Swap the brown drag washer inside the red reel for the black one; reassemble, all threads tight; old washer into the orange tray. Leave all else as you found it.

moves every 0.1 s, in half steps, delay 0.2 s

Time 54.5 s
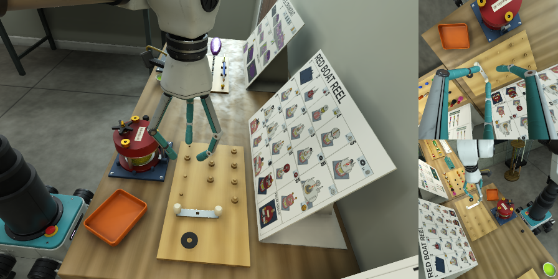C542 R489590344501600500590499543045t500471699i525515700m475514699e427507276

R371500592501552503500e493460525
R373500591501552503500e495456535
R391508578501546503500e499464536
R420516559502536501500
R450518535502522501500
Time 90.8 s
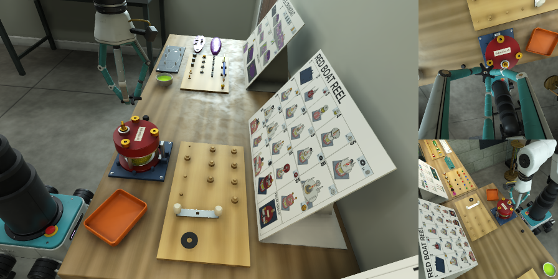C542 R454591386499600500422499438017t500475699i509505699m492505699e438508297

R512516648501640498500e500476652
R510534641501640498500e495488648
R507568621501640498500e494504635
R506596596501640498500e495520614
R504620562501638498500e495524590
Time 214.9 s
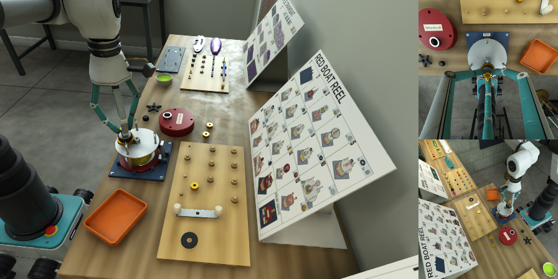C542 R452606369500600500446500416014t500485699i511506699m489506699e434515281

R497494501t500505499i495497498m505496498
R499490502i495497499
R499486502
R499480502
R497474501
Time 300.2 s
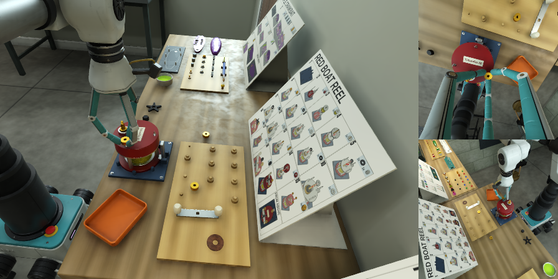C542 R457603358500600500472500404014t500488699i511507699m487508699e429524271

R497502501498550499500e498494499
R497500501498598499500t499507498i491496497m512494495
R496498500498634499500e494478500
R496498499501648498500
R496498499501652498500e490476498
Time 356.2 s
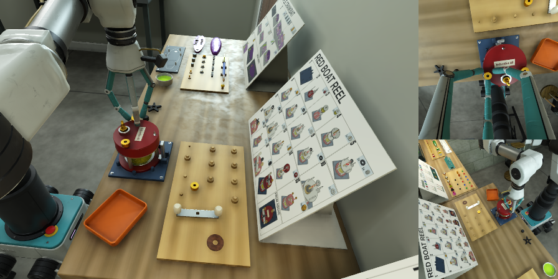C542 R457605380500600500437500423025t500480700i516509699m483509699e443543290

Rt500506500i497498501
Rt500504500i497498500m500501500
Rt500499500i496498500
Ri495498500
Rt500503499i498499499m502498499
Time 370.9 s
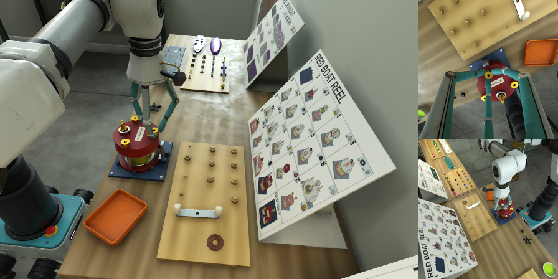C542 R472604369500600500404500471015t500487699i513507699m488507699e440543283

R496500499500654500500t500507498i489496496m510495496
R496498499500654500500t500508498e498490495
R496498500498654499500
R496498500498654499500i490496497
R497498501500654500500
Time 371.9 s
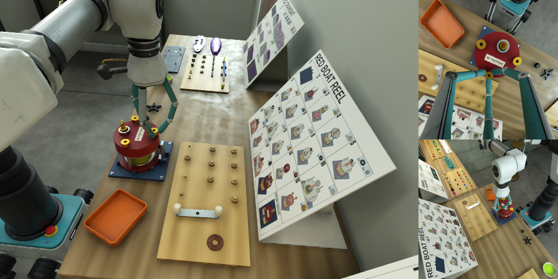C542 R471604368500600500524500597014t500488699i512507699m488508699e440539283

R499498502500654500500
R499498502501654498500e497486497
R499498502501654498500
R499498502501654498500
R499498502500654500500i488496496m508495497
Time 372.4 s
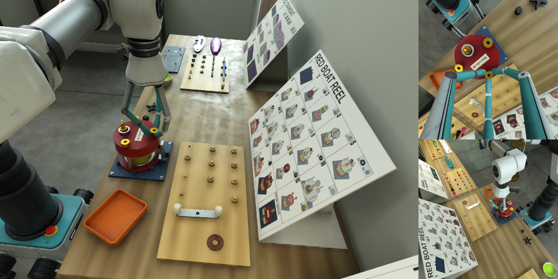C542 R471604368500600500598500522014t500487699i513507699m489507699e440537283

R499498502500654500500e497488497
R499498502500654500500
R497498501500646500500
R498498499500604500500
R498498499500556500500
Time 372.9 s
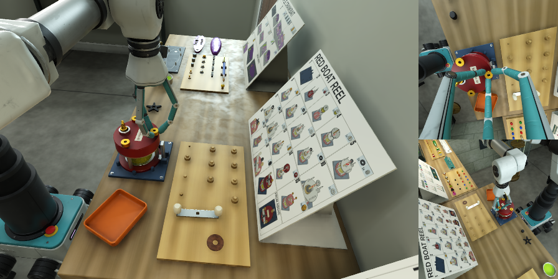C542 R471604369500600500563500423014t500487699i513507699m489507699e439534283

hold
hold
hold
hold
R497498501498494499500t500504499i494498498m504497499
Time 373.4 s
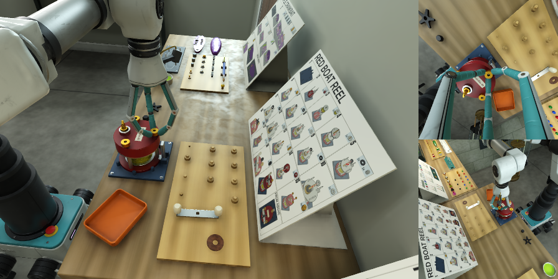C542 R471604368500600500533500405014t500487699i513507699m489507699e439533282

R497498501498482499500t500501500i500500501m500500501e499498497
R497494501498440499500t500499500i501501500m499501500
R497490501500398500500t500498500i501501500
R497488501500364500500i501501499m498501499e499506497
R499488502500352500500t500498500i502501500m498502500
R497490501500348500500t500498500i502501500m498501500
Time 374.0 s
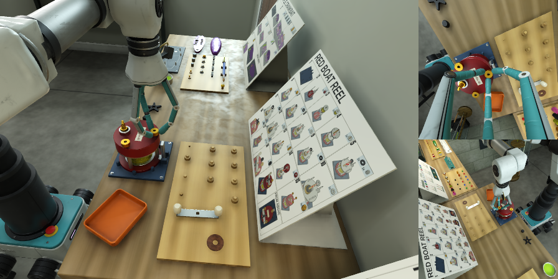C542 R471603368500600500572500431019t500484700i515508699m487507699e439534282

R497494503500348500500t500498500
R499496502500348500500t500498500m498501500
R499498504498348499500e502514501
R499498504498348499500m499501501
R499498504498348499500
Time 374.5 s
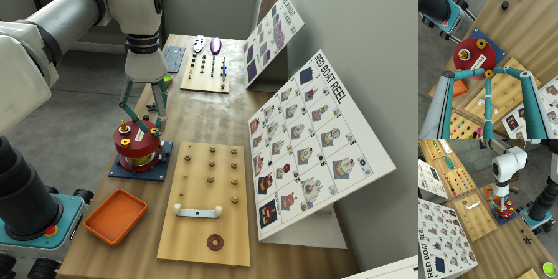C542 R471602368500600500598500522024t500481700i517509699m484509699e439536282

R497498501499348502500
R497498501499348502500e501512498
R497498501500348500500
R499496504500348500500
R497496501498348499500
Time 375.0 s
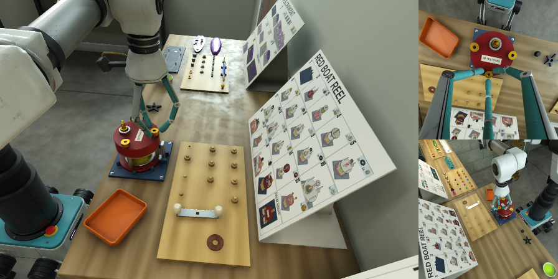C542 R471602368500600500525500597025t500481700i517509699m484510700e440539283

R499498502498348499500e500508500
R497498501500348500500
R497498503500348500500
R497498503500348500500
R499500502500348500500
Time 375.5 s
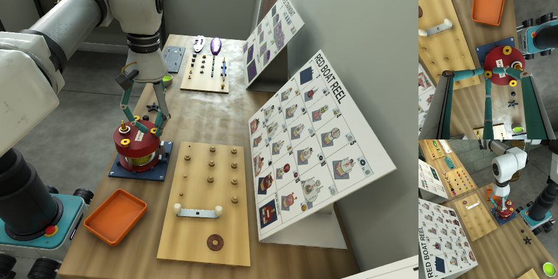C542 R471602368500600500419500558025t500481700i517509699m484510700e440541283

R499502502500348500500e501512498
R497506501500348500500
R497508501500348500500
R497508501500356500500
R499504502501396498500e498508499
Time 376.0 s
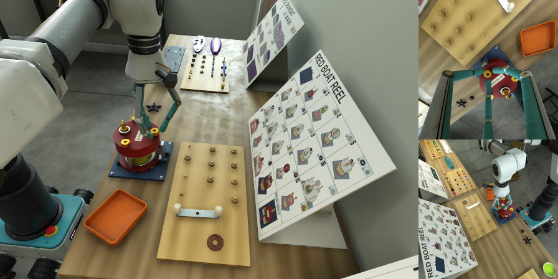C542 R471603368500600500407500464025t500481700i517509699m484510700e440543283

R499502504501442498500
hold
hold
hold
hold
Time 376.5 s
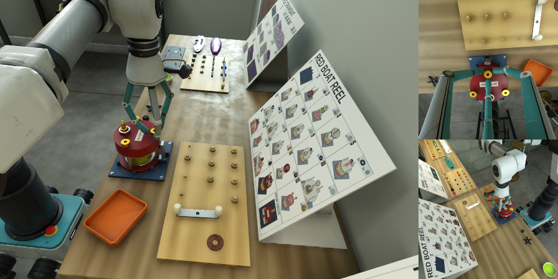C542 R471604368500600500441500419025t500481700i517509699m484510700e440545283

Rt500505500i496498500m505497500
hold
Rt500505500i496498500m505497500
Rt500500499i496498500m505497500
Rt500502499i499500499m501499499
Rt500507498i494497498m506496497
Rt500510497i491495496m509495496
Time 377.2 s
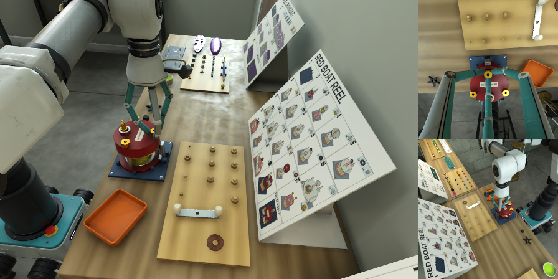C542 R471604368500600500441500419017t500484700i513507700m489507700e440545283

Ri491495497
R497496501500528500500t500508498
R497496501500574500500
R497496501500618500500
R497498501500642500500e499492497
R497498501500650500500t500507498i492497497m507494497
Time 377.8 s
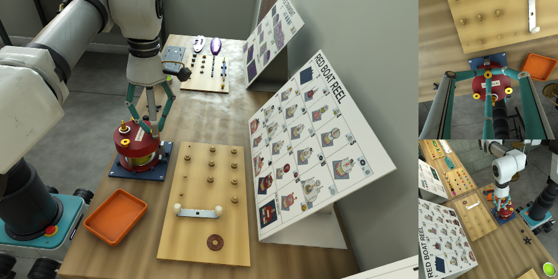C542 R471604368500600500418500442015t500485700i513506699m490507699e440545283

R497498501500654500500i491497497m508493497
R497498501500654500500t500508498
R497498501500654500500e499490497
R497498501499654502500
R497498501499654502500
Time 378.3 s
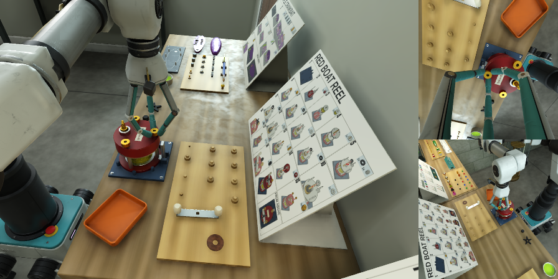C542 R471604368501600500407500536015t500485700i512506699m489507700e440544283

R497496501500654500500
R497496501500654500500e497490497
R497498501500654500500
R497498501500654500500
R497498501500654500500e499490497
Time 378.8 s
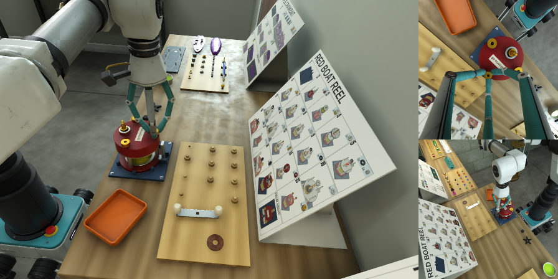C542 R471604368500600500491500600015t500486699i512507699m488508700e440542283

R497498501500654500500
R497498501500654500500t500505498m509491496
R497496501500654500500
R497498501500654500500e497488497
R497498501500654500500
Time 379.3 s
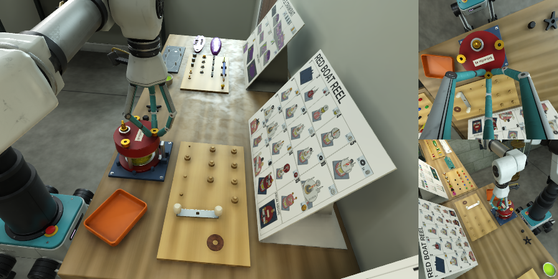C542 R471604368500600500585500553015t500487699i512507699m489508700e440539283

R496498500500654500500
R496496500500654500500
R497496501500652500500e497486497
R497496501500652500500i490497497m508491496
R497498503500626500500
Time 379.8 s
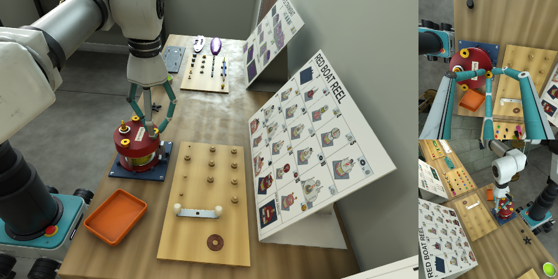C542 R471604368500600500579500438015t500486699i513507699m490507700e439537283

R497498503501580498500
hold
R497496503500512500500
hold
hold
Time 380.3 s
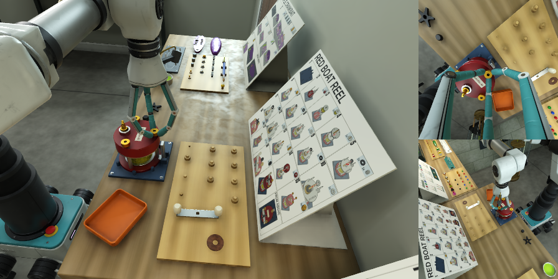C542 R471604368500600500533500406014t500486699i512508699m490507699e439535282

R497496503498494499500t500505498i494496498m505493497
R497496503498480499500t500502499i498499499m502498499
R497494503500440500500t500499500i501500500m499500500
R497490501500398500500t500499500i501501500m499501500e499502497
R497486501500366500500t500498500i502500500m499501500
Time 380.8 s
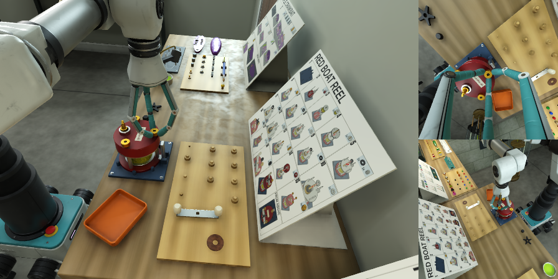C542 R471604368500600500538500408016t500485699i512509699m490507699e439535283

R497486501500354500500t500497500i502500500m498501500
R499490504500350500500i502501500m498501500
R499494502500348500500i501500500m496502500
R499496502500348500500i501500500e501514498
R497498501500348500500
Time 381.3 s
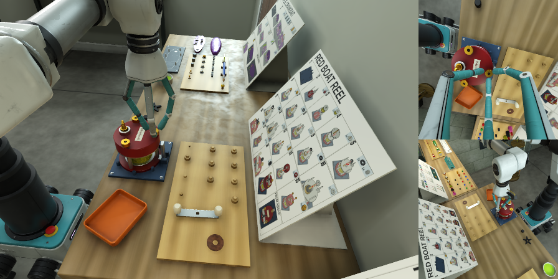C542 R471602368500600500598500478023t500481699i515510699m487509700e439536283

R497498501498348499500i501500500m499500500
R497498501498348499500e500510500
R499498502500348500500
R499498504500348500500
R499500502500348500500
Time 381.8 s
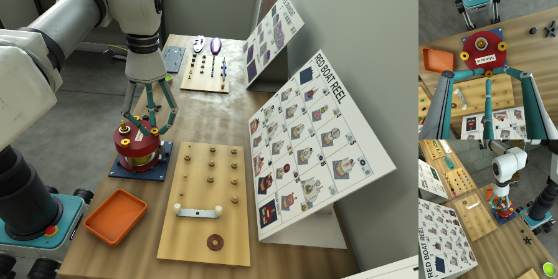C542 R471602368500600500555500583025t500481699i516510700m484510700e440539283

R499500502498348499500
R497498501498348499500e501508498
R497496503498346499500
R497496503500346500500
R497498503500348500500
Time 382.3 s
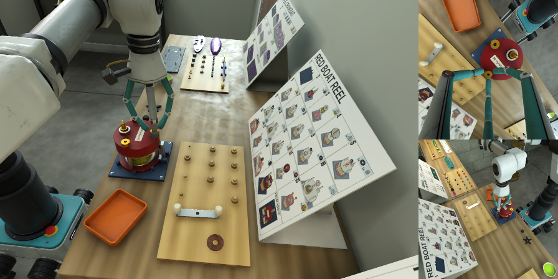C542 R471602368500600500451500587025t500481699i516510700m484510700e440542283

R497498501500348500500e499510497
R499500502498348499500
R499502502498348499500
R499506502500348500500
R497508501500348500500e498514499
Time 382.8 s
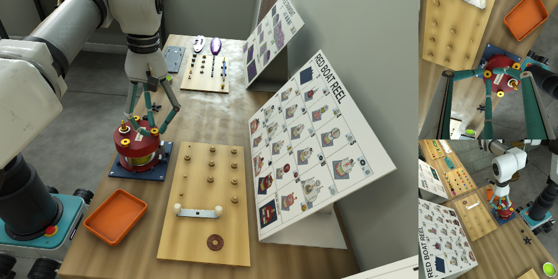C542 R471602368500600500400500507025t500481699i516510700m484510700e440543283

R497508501500356500500e497510497
R497506503500396500500
R497504503500444500500
hold
hold
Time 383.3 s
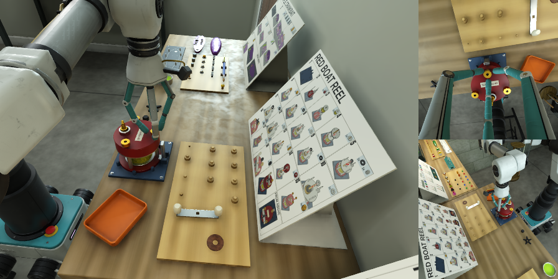C542 R471604368500600500437500422025t500481699i516510700m484510700e440546283

hold
hold
Rt500505500i496497500m504497500
hold
Rt500505500i496497500m504497500
Rt500499500i496497500m505497500
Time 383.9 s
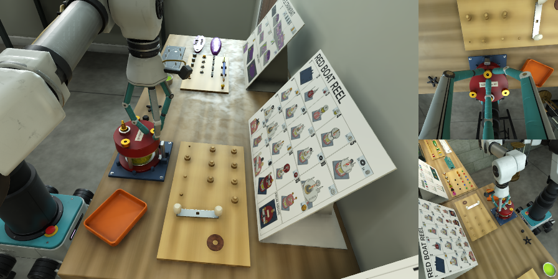C542 R471604368500600500441500419020t500484700i514509700m486509700e440546283

Ri495497500m505497500
Rt500504499i497498499m503498499
Rt500510498i493496497m507496497
Ri491495496m509495496
R499498502500526500500
R497498501500572500500t500507497m509494496
R499498502500618500500
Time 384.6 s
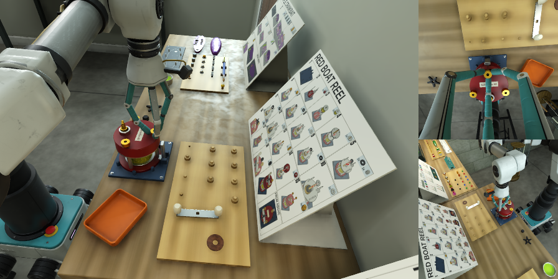C542 R471604368500600500440500420014t500485700i511507700m490507700e440546283

R497498501500642500500m508494496e499494497
R499498502498650499500
R497498501498654499500
R497498501500654500500
R498496499500654500500e498492495
